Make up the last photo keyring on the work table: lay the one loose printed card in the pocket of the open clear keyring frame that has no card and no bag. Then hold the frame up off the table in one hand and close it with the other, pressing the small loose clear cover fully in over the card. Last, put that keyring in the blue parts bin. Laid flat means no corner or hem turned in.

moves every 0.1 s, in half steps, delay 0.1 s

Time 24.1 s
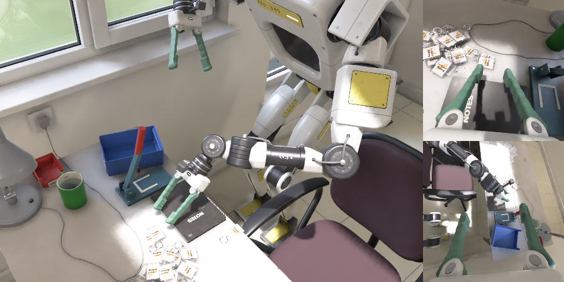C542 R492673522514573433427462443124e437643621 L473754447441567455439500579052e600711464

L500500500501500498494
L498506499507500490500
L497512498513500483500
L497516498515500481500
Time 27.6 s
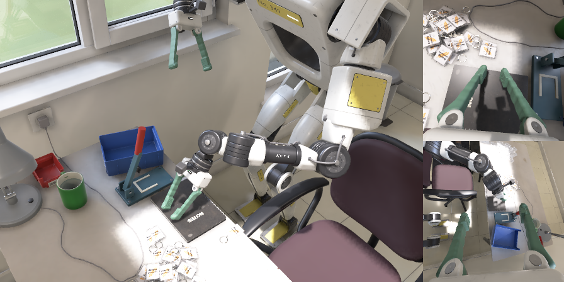C542 R492673522514573433427462443124e437643621 L478756451451578462438500579033e595714469

Le490468467
Le488466466
Le487462465
Le486462466
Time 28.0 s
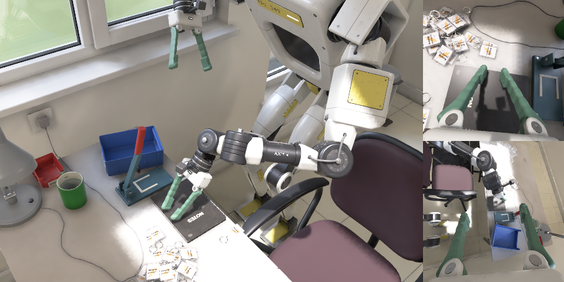C542 R493673522514573433427462443124e437643621 L478756451451578462438500579033e593706461

Le484458468
Le484456468
L500500500e483454469
Le482454471
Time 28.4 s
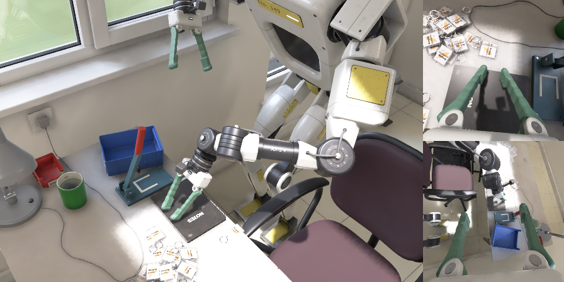C542 R492673522514573433427462443124e437643621 L478756451451578462438500579033e590697454

Le482452474
Le481450475
Le480450477
Le479450479
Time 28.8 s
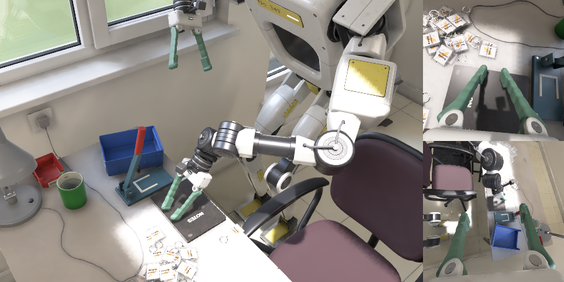C542 R492673522514573433427462443124e437643621 L478756451451578462438500579033e586686449

Le484462485
hold
hold
hold
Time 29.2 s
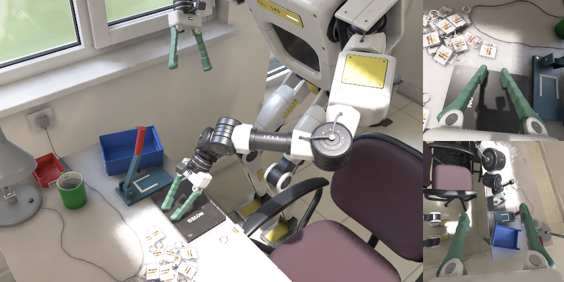C542 R492673522514573433427462443124e437643621 L478756451451578462438500579033e584681447

L537500488
L573498478
L587498471
L587498471
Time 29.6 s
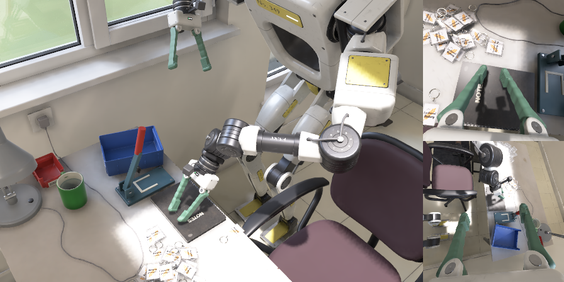C542 R492673522514573433427462443124e437643621 L488756448451578462438500579033e596680442

L586500473
L583500473
L576502473495500506500
L571504476490500513500e610500498
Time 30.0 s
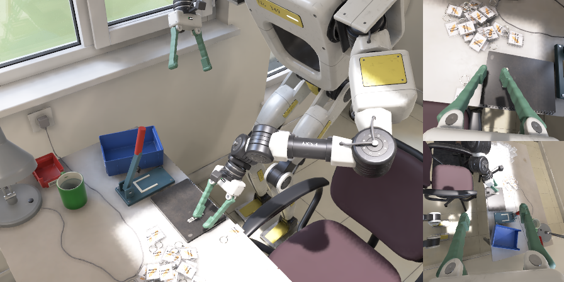C542 R492673522514573433427462443124e437643621 L507756442450578462438500579033e616677437

L559504479489500514500e605510507
L545504481489500514500e587510511
L537504485488498516500e570510514
L534502486489498514500e557510514
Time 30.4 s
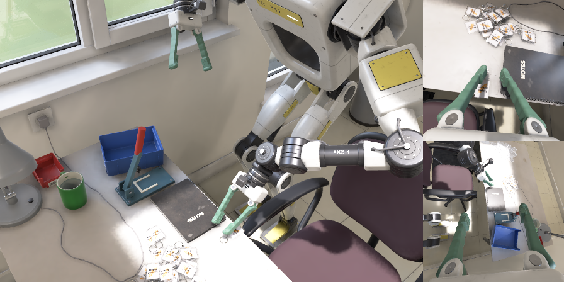C542 R493673522514573433427462443124e437643621 L519757438444570456438500579033e635679440

L523502490493498510500
L508500496496500505500
hold
hold
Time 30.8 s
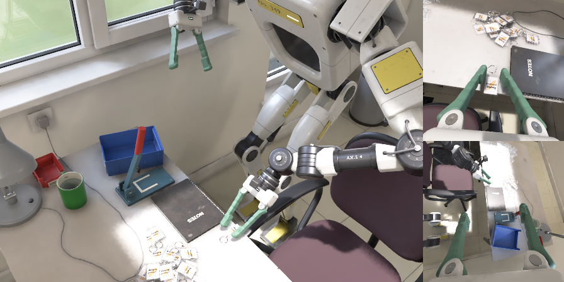C542 R493673522514573433427462443124e437643621 L523757436440565452438500578033e639680441

hold
hold
L500508500
L500514500
L502510501
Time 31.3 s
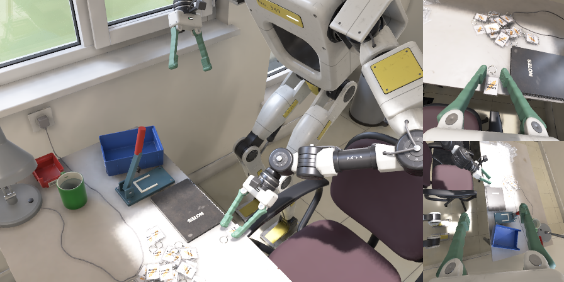C542 R493673522514573433427462443124e437643621 L523758436440565453438500578033e639681441

L503504502
L506502505
L506500505
L506500505
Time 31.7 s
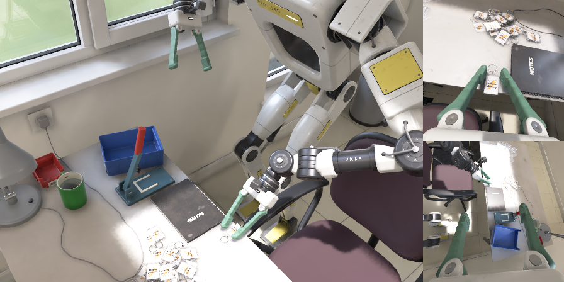C542 R492673522514573433427462443124e437643621 L524759437440565453438500578033e639681441

L506500505
hold
hold
hold
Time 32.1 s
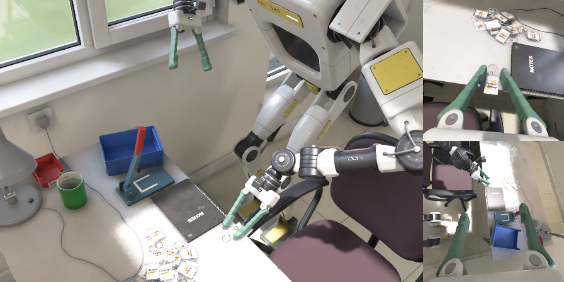C542 R492673522514573433427462443124e437643621 L524759438440565452438500578033e640681441

L500500500500500500521
hold
hold
hold
hold
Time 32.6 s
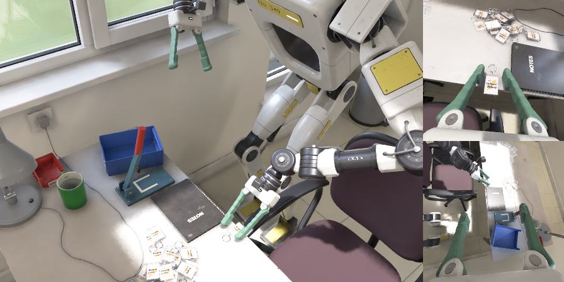C542 R492673522514573433427462443124e437643621 L524759438440565452438500578054e640681441

hold
L502496501
L505488504499500502500
L511486511496500505500
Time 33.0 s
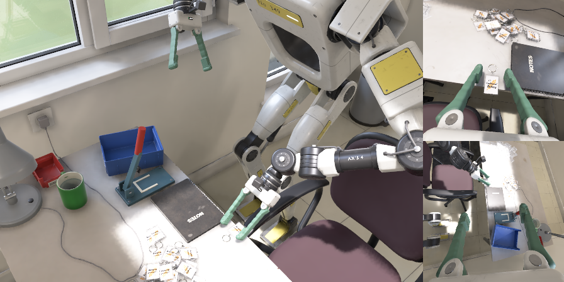C542 R492673522514573433427462443124e437643621 L525758438440564452438500578054e641681441

L523492520495500506500
L527496523494500508500
L529498525492500507500
L524498518492500507500
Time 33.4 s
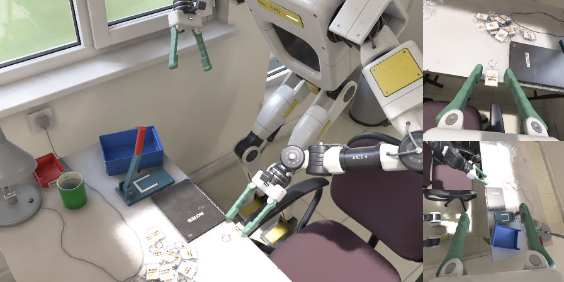C542 R492673522514573433427462443124e437643621 L530757443437560450438500578054e644683443

hold
L502500501
hold
hold
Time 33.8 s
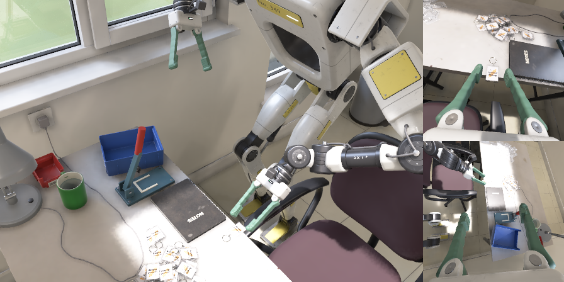C542 R492673522514573433427462443124e437643621 L532757444436558449438500578054e645685444

L500512500500500500497
L500522500500498500500
L500524500
L500518500
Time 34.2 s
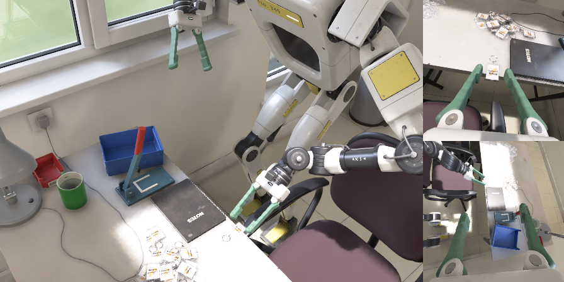C542 R492673522514573433427462443124e437643621 L532760444437558448437500578051e644687445

L500510500
hold
hold
L500500500500500500480
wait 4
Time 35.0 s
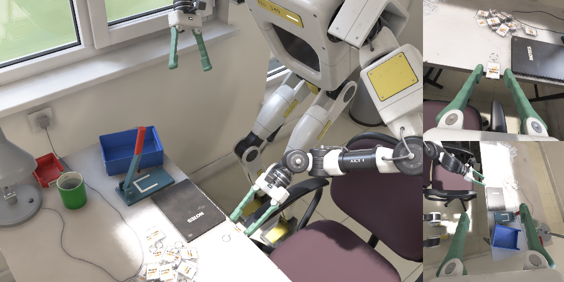C542 R492673522514573433427462443124e437643621 L532761444436557448437500578051e644688446

hold
hold
hold
hold
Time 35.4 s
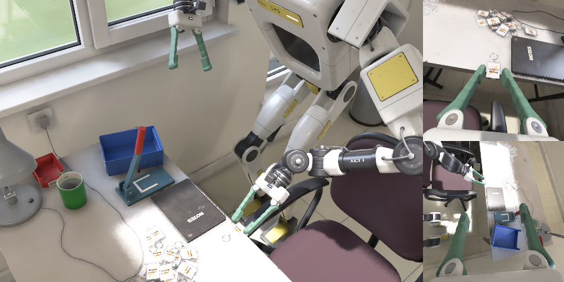C542 R492673522514573433427462443124e437643621 L532762444436557448437500578039e644688446

hold
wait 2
R501504488505506486492e499486504 L500486500
R502508474512510471485e499476504 L500468500
R502510468513512467500e499474504 L496436502
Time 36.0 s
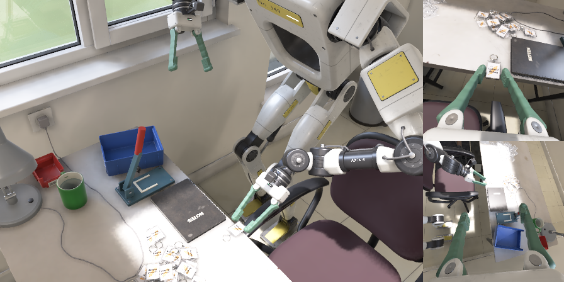C542 R493673519519574436422472444114e437641621 L532758444437557448437500578039e644686445

R500510470513514467487e499476504 L490412507500502500500
R500508470514514465500e501494496 L486404512502506501500
R500508470514512465491e503512487 L481412515500514503500
R502510468513512467500 L478430516501524506500
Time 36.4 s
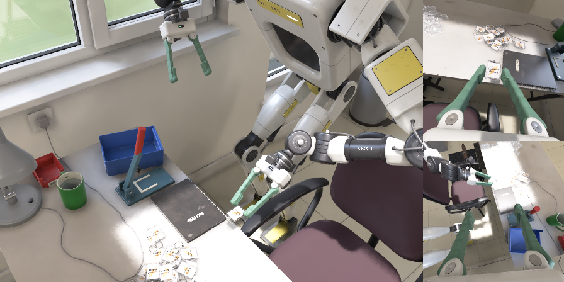C542 R493676513532575442413500451094e437639620 L529739446434557451441500581039e647676441

R502508468513512467492 L479444517501534508500
R503508470513514467500 L483452519501538508500
R503508470513514467492 L481452521502540507500
R502508468513512467500 L479450521502540507500
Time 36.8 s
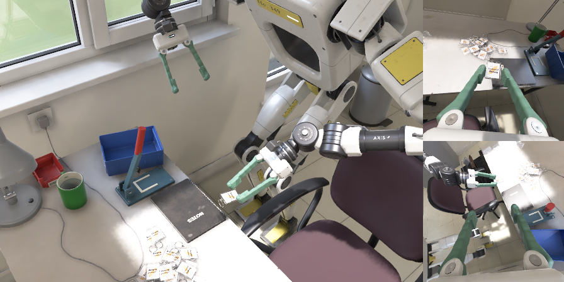C542 R494677506545571445412527461079e439644615 L524727450420552470463497593039e655663439

R500510470513512467491 L479452521502540507500
R502510468513514467500 L477452520501540508500
R502508468513514467492 L480450520501538508500
R502506468513512467500 L480450520501538508500
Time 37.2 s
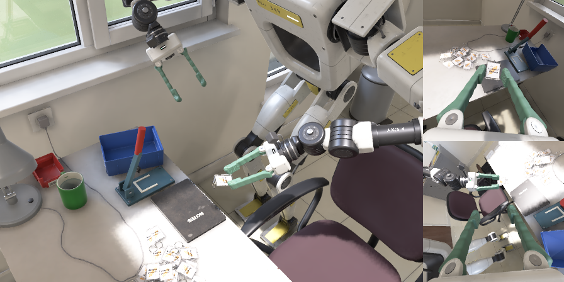C542 R494679499557563447419552474063e441650610 L520716454412548494491496600039e659656439

R502508468513514467491 L480450520501538508500
R502508468513514467500 L479448521501538508500e492482494
R500508467513514467492 L479450521500538507500e484484491
R500506467513512467500 L480450520500538507500
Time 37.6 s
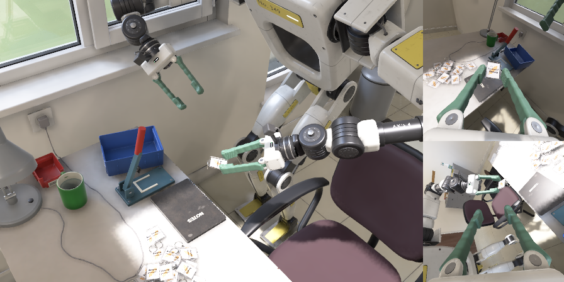C542 R494681492567553447433573487048e443656605 L515705459412542520520496598039e658652438

R502508468513512467491 L480450520501538508500
R502506468513514467500 L480448520501538508500
R499508469513514467492 L481450521500538507500
R500508467513512467500 L481450521500538507500
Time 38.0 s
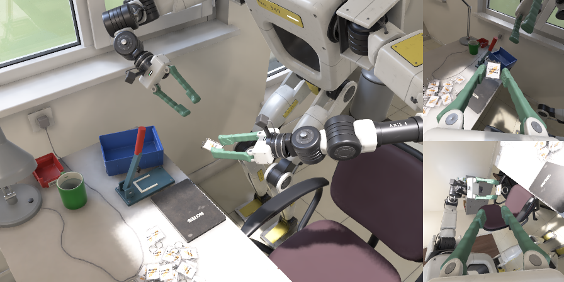C542 R494682485574540446453588501032e447663600 L511694463418537544547498588039e651652436

R500508467513514467492 L483454519501534508500
R500508467514514468500 L489470511501522506500
R499506472513512470500
R502502481507508480500
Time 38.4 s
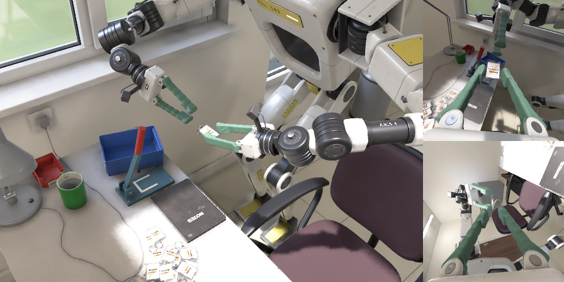C542 R494684478577528442476596514024e451669596 L509688466426534558561500579039e644652434

hold
hold
L500500500
R502502497500500500497
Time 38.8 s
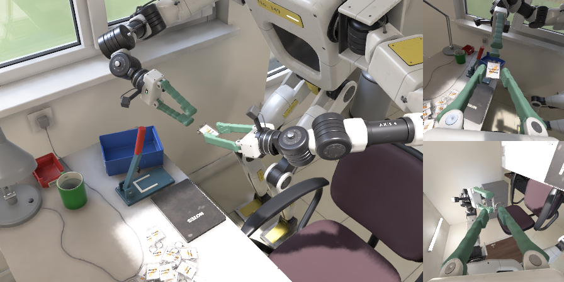C542 R494684477577526441479597516024e452670596 L509688466426534557561500579039e644652434

R517506488
R533510477
R539514472
R536514470
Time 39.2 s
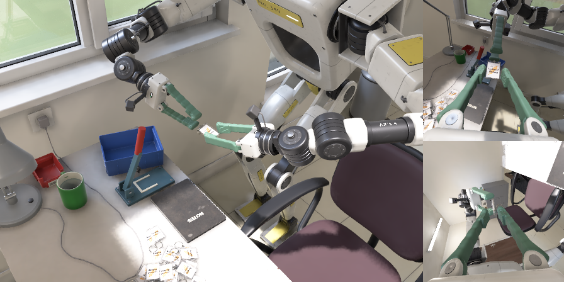C542 R500686473577526441479597516021e455671592 L509688466426534557561500579039e644652434

R533512473
R530510478
R523508483
R515506487
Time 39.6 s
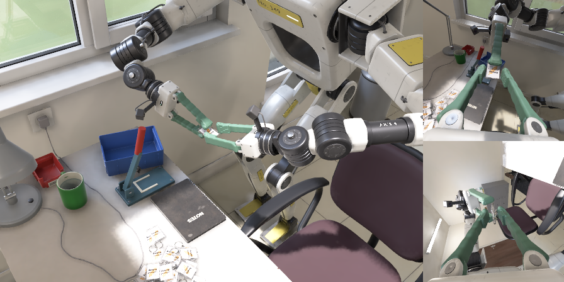C542 R506688468577526441479597516021e458673588 L509688466426534557561500579039e644652434

R508504493
hold
R500500500
R500500500500500500478
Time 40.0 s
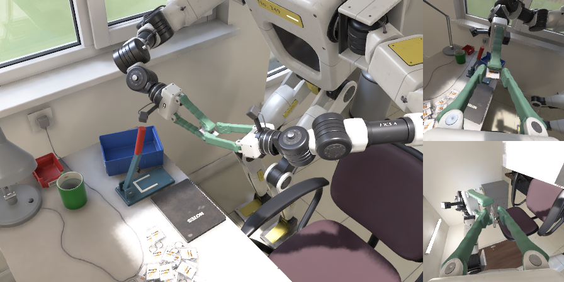C542 R507689467577526441479597516021e459673587 L509688466426534557561500579039e644652434

hold
hold
hold
hold
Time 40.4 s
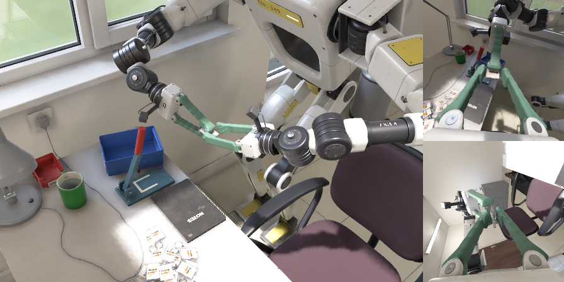C542 R507689467577526441479597516005e459673587 L509688466426534557561500579039e644652434

hold
hold
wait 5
L500500500500500500521
hold
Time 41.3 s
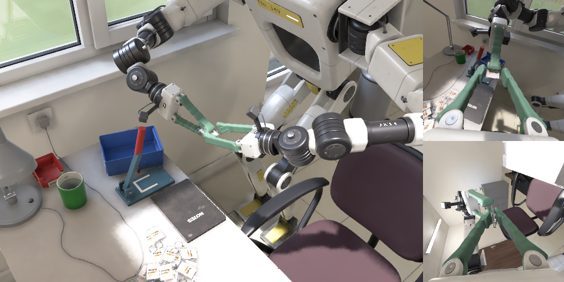C542 R507689467577526441479597516003e459673587 L509688466426534557561500579039e644652434

hold
hold
hold
hold
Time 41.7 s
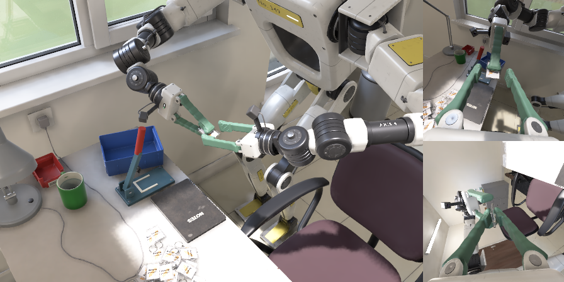C542 R507689467577526441479597516003e459673587 L509688466426534557561500579060e644652434

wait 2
L529486479
L557474455
L570468445
R496498505 L566470450
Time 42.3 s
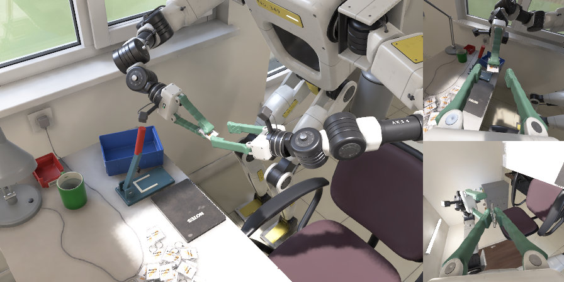C542 R507689467577526441479597516003e459673587 L519683459425534557561500579060e652648436

R467490530 L539480469
R440484555503502500500 L510494490
R443490557510512500500
R468502546518522499500
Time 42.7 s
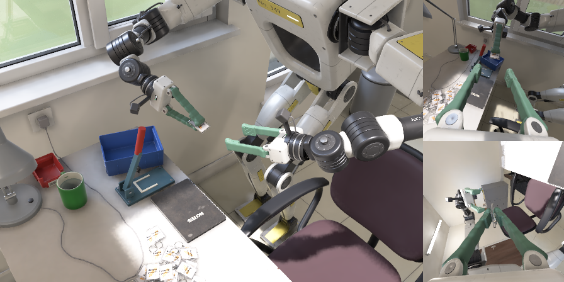C542 R498687476574528439480596520003e453674597 L523681454425534557561500579060e656647437

R484506538523528500500
R488508539524528501500 L503500500
R487510540524528501500
R486512542523528500500
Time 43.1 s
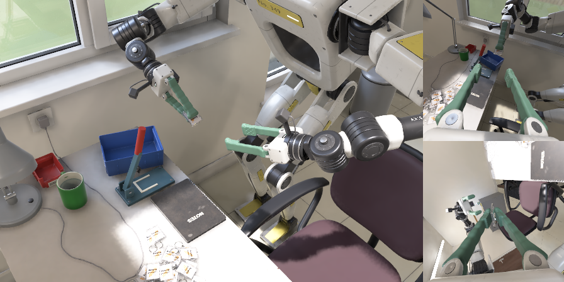C542 R495689485559540430486590541003e450680609 L524681455426534557561500579060e656647437

R487512540523528500500
R485512539524528501500
R485512536524530501500
R482514534524530501500
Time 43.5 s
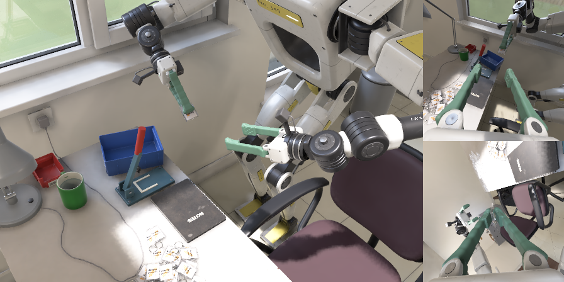C542 R491691493543553427497582558003e447680616 L524681455426534557561500579060e656647437

R478514531524528501500
R474516528524528501500e483458499
R468520526522530504500e479448504
R459522524518530506500e478444509
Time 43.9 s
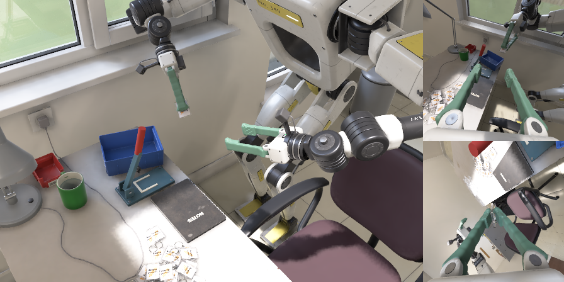C542 R486695500526566429511571570003e444672617 L524681455426534557561500579060e656646437

R446528521511532511500e482454514
R435532516506534515500e489476514
R424536507505534516500
R420540502505534516500 L498500499
